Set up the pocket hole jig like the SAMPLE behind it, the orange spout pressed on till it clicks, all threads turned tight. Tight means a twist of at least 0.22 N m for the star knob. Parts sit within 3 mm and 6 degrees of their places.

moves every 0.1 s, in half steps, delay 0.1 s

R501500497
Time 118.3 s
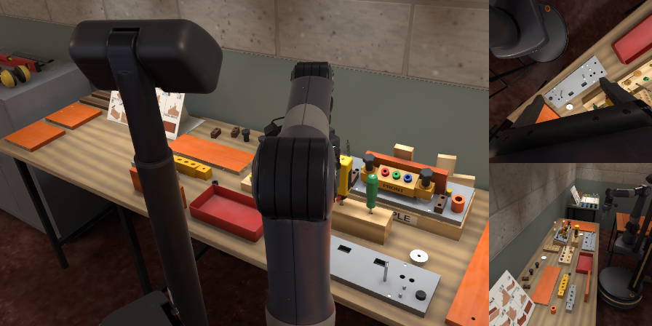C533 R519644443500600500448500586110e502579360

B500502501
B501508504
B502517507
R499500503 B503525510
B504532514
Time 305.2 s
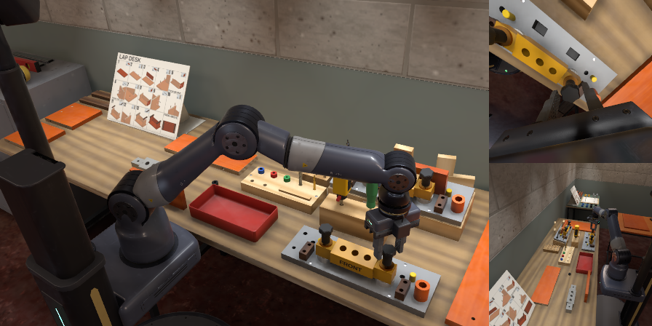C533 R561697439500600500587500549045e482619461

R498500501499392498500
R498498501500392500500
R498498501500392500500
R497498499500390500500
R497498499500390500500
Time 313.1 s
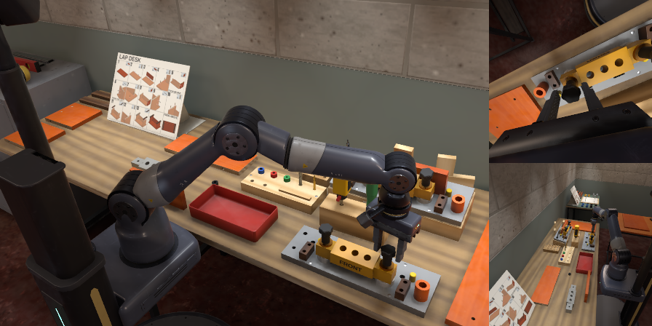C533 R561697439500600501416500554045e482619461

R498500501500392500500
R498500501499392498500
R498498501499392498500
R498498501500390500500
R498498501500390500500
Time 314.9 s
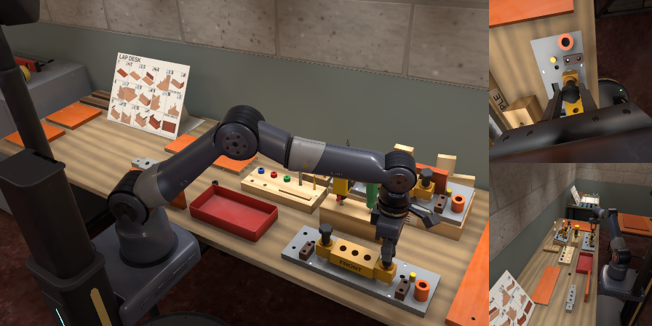C533 R561697439500600500451500413034e482619461

R496500500500592500500
R496500500500608500500
R498500501500608500500
R498500501500610500500
R498500501500612500500
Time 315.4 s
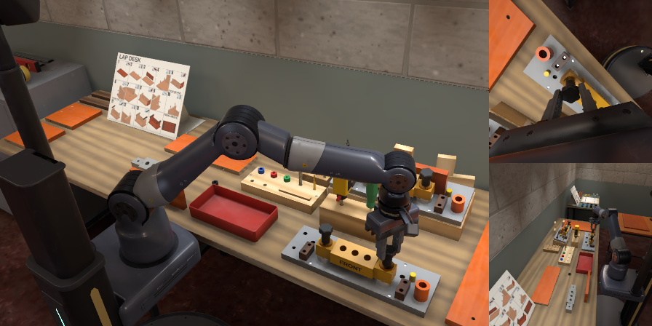C533 R561697439500600500402500479034e482619461

R498500501500610500500
R498500501500610500500
R498500501500610500500
R498500501500610500500
R500500500502608499500
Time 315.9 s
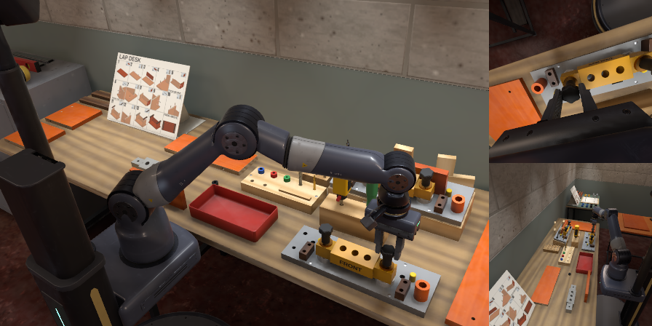C533 R561697439500600500433500574034e482618461

R500500500502610499500
R500500500500608500500
R500500500502608499500
R500500500502608499500
R500500500502608499500
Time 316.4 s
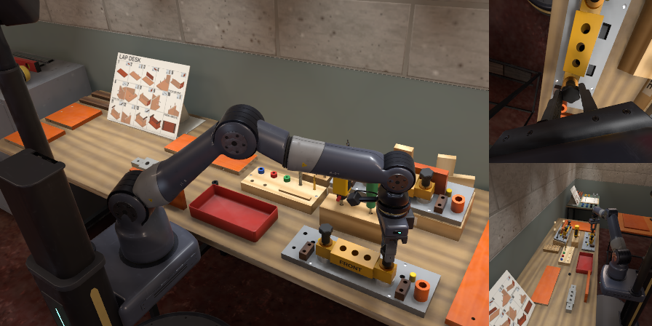C533 R561697439500600500529500596034e482618461

R499500498502610499500
R499500498502612499500
R499500498502610499500
R499500498500610500500
R499500498500610500500
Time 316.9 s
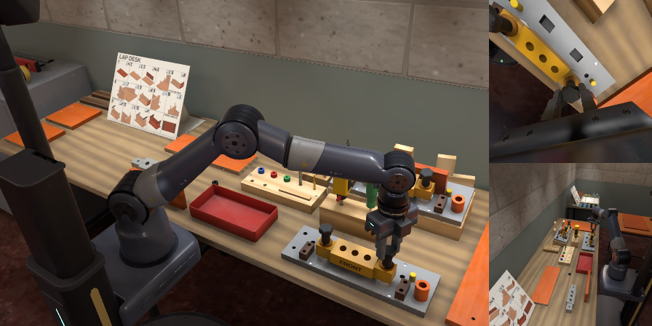C533 R561697439500600500597500524034e482619462

R499500498500608500500
R498500496500608500500
R498500496500604500500
R498500496500580500500
R496500497500552500500
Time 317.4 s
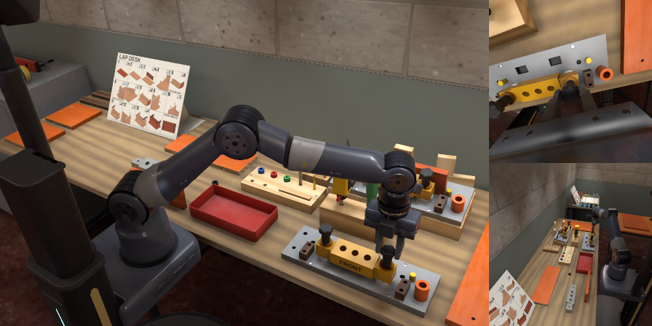C533 R561697439500600500578500438034e482619462

R496500497500540500500
R496500497500536500500
R496500497500536500500
R496500497500540500500
R496500497500566500500
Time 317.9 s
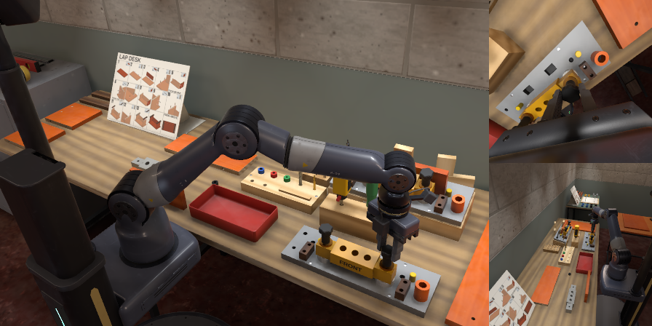C533 R561697439500600500543500410034e482619462

R496500497500586500511
R497500499500560500500
R498498501502522499500
hold
R497498499500500500500
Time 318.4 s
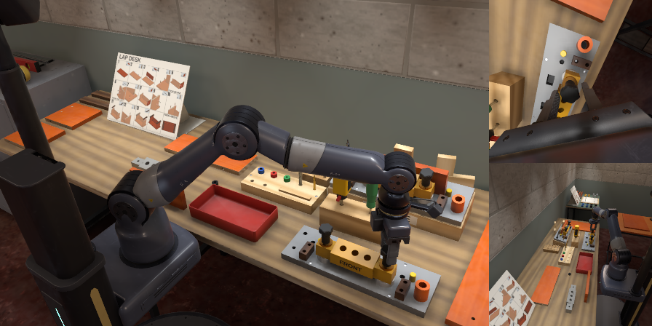C533 R561698439500600500497500400045e482619461

hold
R498498501
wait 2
R498498501500454500500
R498498501500408500500
R498500501499394498500
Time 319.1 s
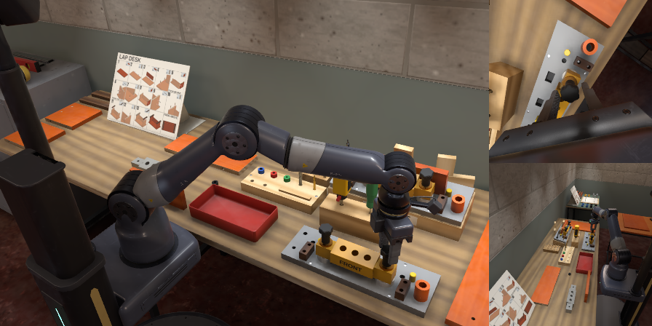C533 R561697439500600500531500405045e482619461

R498500501499392498500
R498498501500392500500
R500496500500392500500
R500498500500390500500
R498498501500390500500
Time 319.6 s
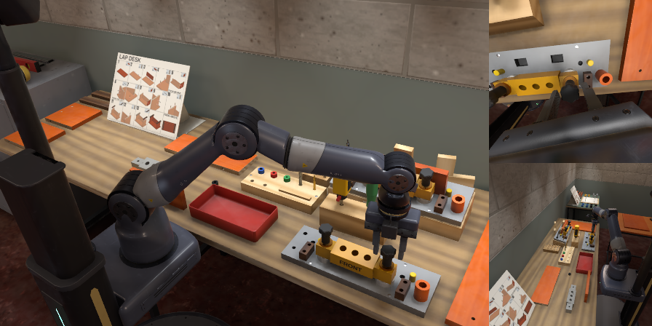C533 R561698439500600500598500478045e482619461

R498500501500392500500
R498498501500392500500
R498498501500390500500
R498498501500392500500
R498500501500390500500
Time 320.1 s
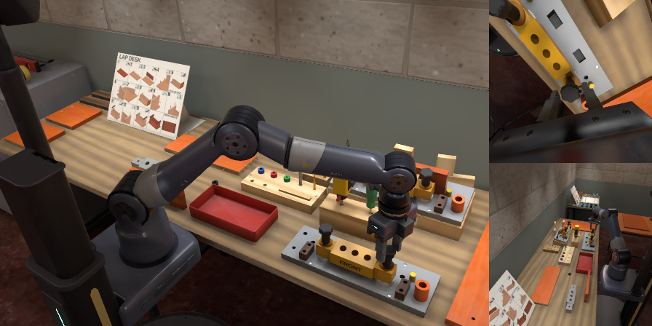C533 R561697439500600500569500572045e482619461

R498500501500388500500
R497498499499390498500
R497498499499392498500
R498498501500392500500
R498498501500390500500
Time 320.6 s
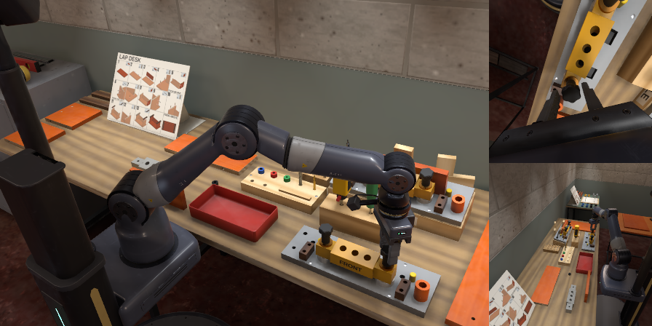C533 R561698439500600500473500596045e482619461

R498498501500390500500
R498498501500390500500
R498500501500392500500
R498498501500392500500
R498498501499390498500
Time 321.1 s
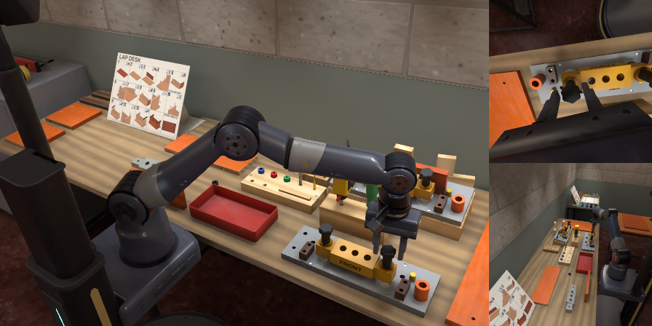C533 R561698439499600501404499526045e482619461

R498498501499390498500
R498498501500390500500
R498498501500392500500
R498500501500392500500
R498498501499398498500
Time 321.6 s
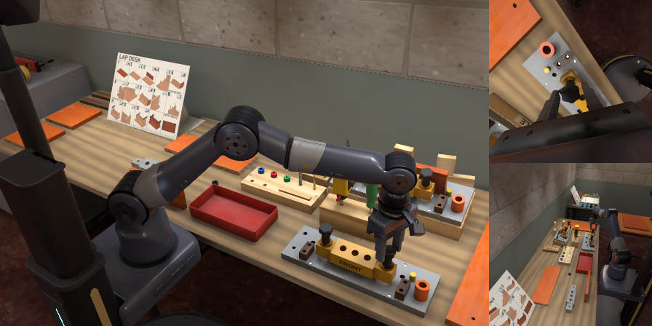C533 R561698439499600500428500430045e482619461

R498498501499436498500
R498498501500476500500
hold
R497498499500502500485
R497498499
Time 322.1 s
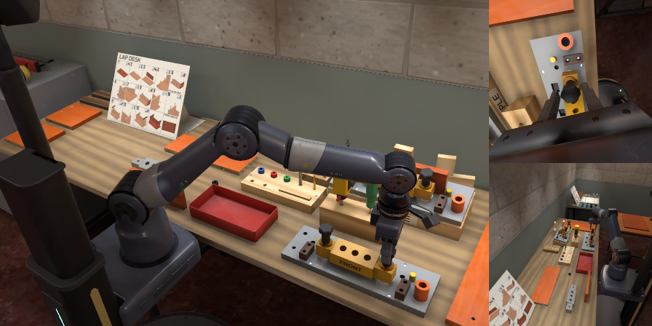C533 R561698439500600500451500413039e482619461

hold
hold
hold
R497498499500500500493
R497498499500500500504
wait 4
R497498499500546500500
R497498499500592500500
R497498499500606500500
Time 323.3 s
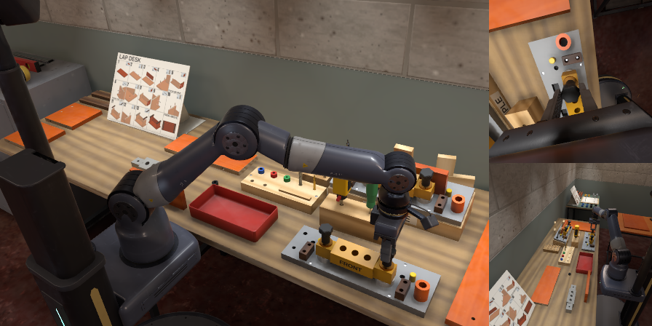C533 R561698439500600500432500427034e482619461

R497498499500610500500
R497498499500610500500
R497498499500610500500
R497498499500612500500
R497498499500610500500
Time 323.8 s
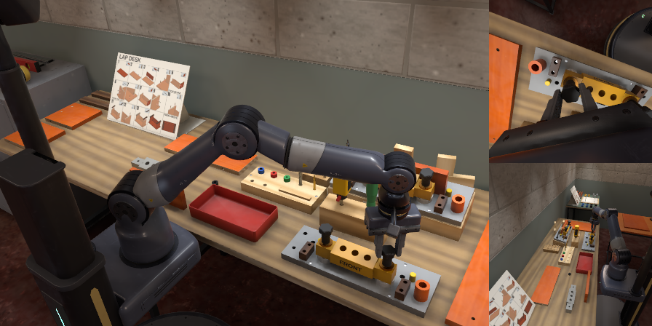C533 R561698439500600500402500521034e482619461

R497498499500610500500
R497498499500610500500
R499498498500610500500
R499498498500610500500
R499498498502610499500
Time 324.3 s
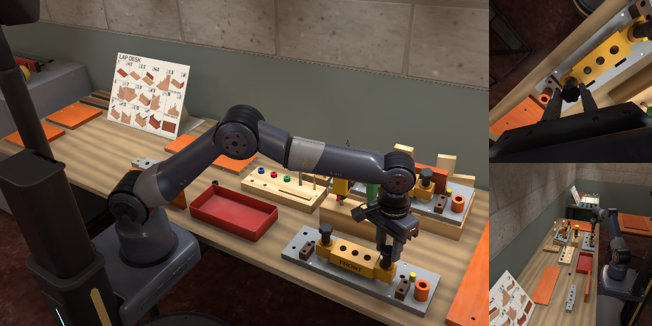C533 R561698439500600500468500595034e482619461

R499498498502610499500
R499498498502610499500
R499498498502610499500
R499498498502610499500
R499498498502610499500
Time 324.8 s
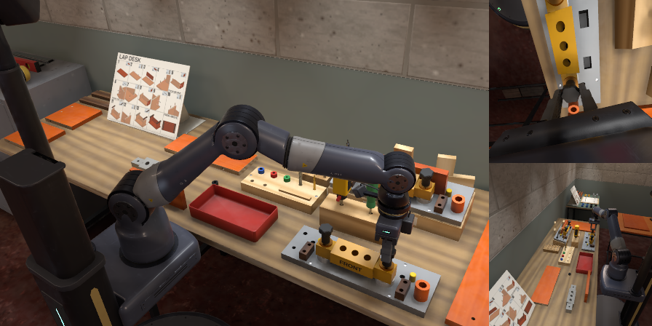C533 R561698439500600500565500576034e482619461

R499498498502610499500
R499498498502610499500
R499498498500612500500
R499498498500612500500
R499498498500610500500
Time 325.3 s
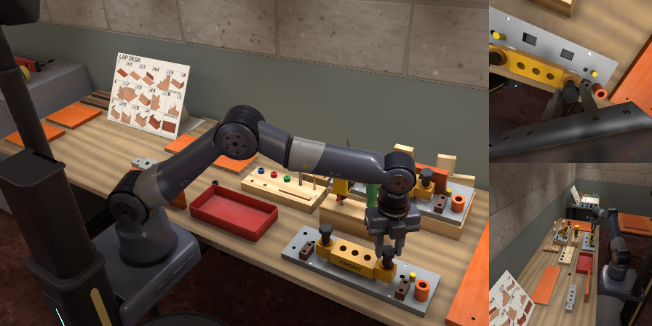C533 R561698439500600500599500484034e482619461

R499498498500612500500
R499498498500610500500
R497498499500608500500
R497498499500610500500
R497498499500604500511
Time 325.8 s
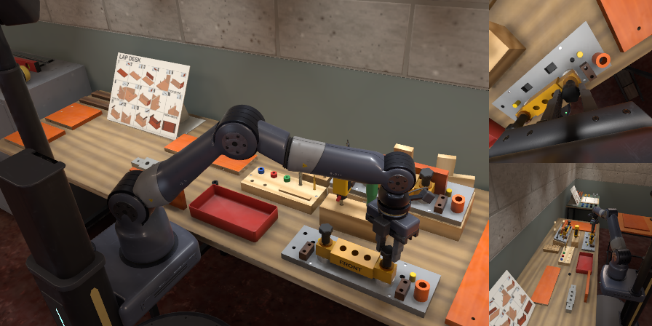C533 R561698439500600500537500407034e482618461

R497498499500566500500
hold
hold
R500498500500500500500
hold
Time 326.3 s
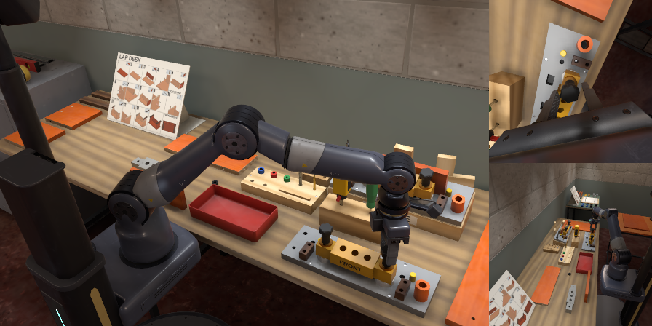C533 R561698439500600500498500400045e482619461

R498500501
hold
hold
R498498501500456500500
R498498501500412500500
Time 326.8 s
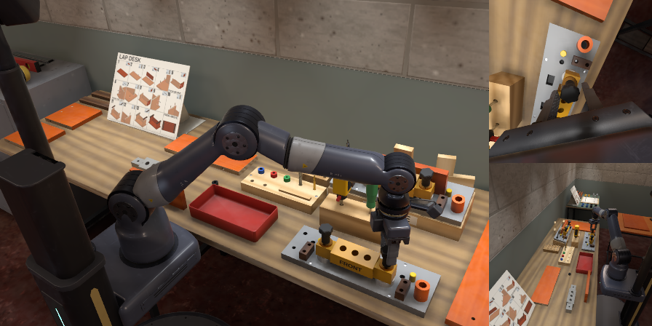C533 R561698439500600500503500400045e482619461

R498498501500398500500
R498498501500394500500
R498498501500396500500
R498498501499394498500
R498498501499394498500
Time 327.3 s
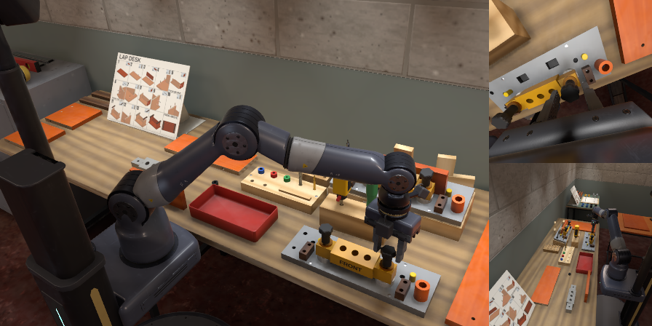C533 R561698439500600500584500446045e482618461

R498498501500396500500
R498498501500396500500
R498498501500396500500
R498498501500396500500
R498500501500396500500
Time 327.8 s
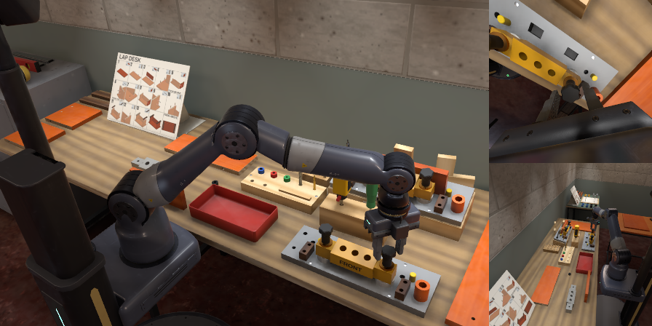C533 R561698439500600500591500541045e482618461

R497500499500394500500
R497498499500396500500
R500498500500396500500
R500498500500394500500
R498498501500396500500
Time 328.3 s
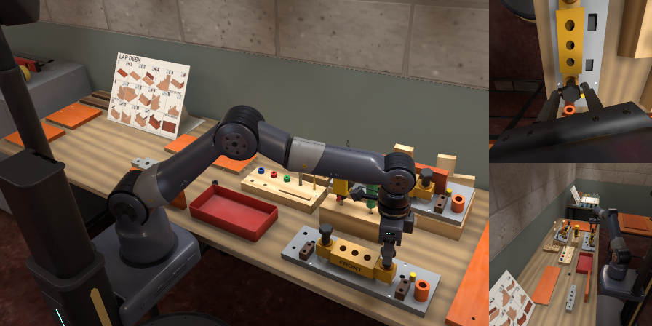C533 R561698439500600501525499597045e482619461

R496498502499396498500
R498500501499396498500
R498498501500402500500
R498498501500438500500
hold
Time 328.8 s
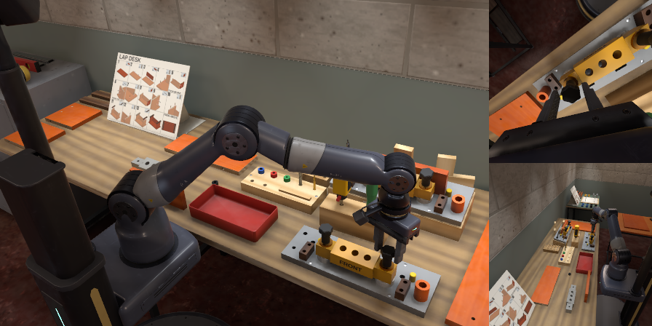C533 R561698439500600501430499571045e482619461

hold
R498498501500500500483
hold
hold
hold
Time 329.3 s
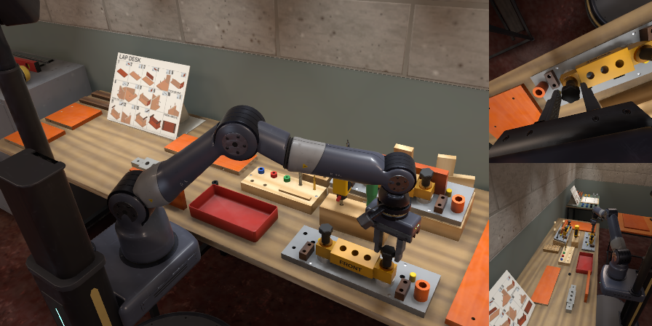C533 R561698439500600501427499568034e482619461

hold
hold
R500500500500546500500
R500500500500592500490
R500500500500608500500
R500500500500610500500
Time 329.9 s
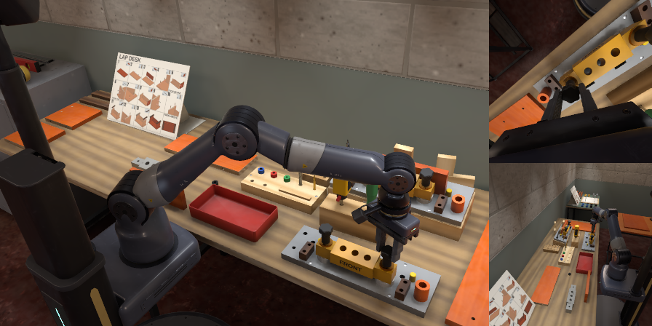C533 R561698439500600501463499593034e482619461

R500500500500610500500
R500500500500610500500
R499500498500608500500
R499500498500610500500
R499500498500612500500
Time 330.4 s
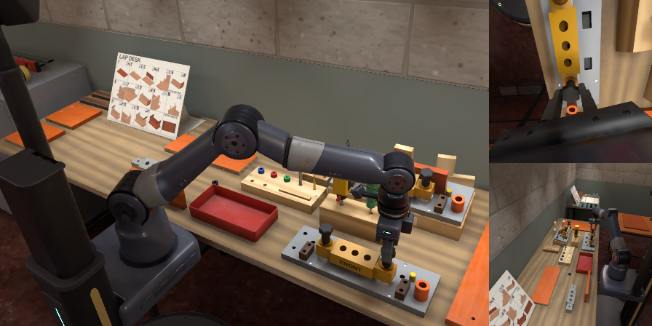C533 R561698439500600500560500580034e482618461

R499500498500610500500
R499500498502610499500
R499500498502606499500
R499500498502576499500
R499500498502542499500
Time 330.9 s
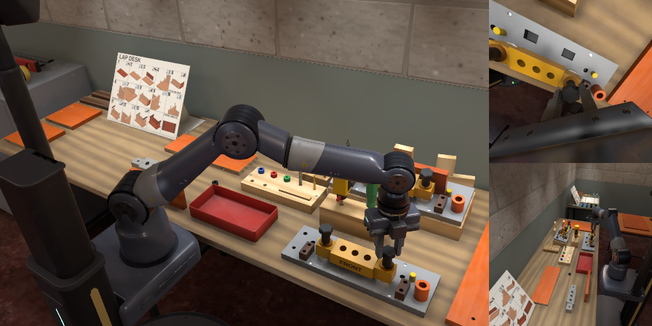C533 R561698439500600500600500500034e482619462

R499500498500528500500
R499500498500526500500
R499500498500526500500
R499500498500526500500
R499500498500526500500
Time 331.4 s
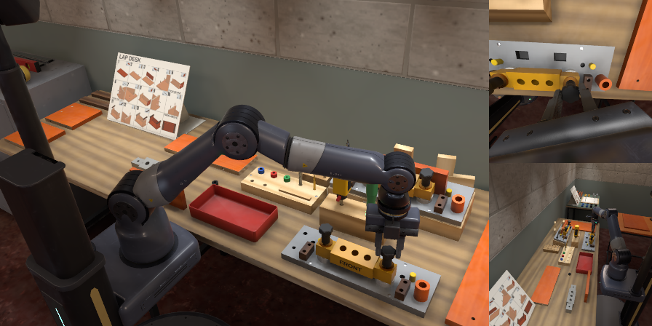C533 R561698439500600500594500467034e482619461

R499500498500526500500
R499500498500524500500
R499500498500524500500
R499500498500524500500
R499500498500526500500
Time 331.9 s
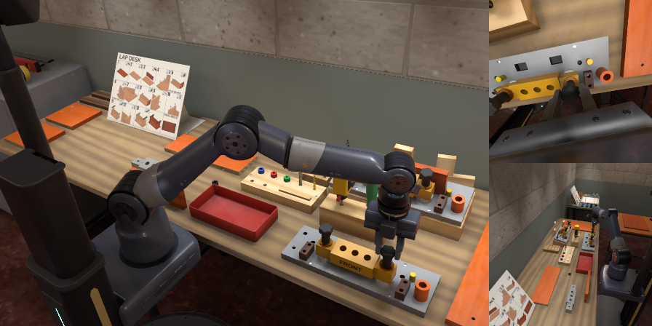C533 R561698439500600500584500446034e482619461

R497500499500526500500
R497500499500526500500
R497500499500524500500
R497500499500524500500
R497500499500526500500
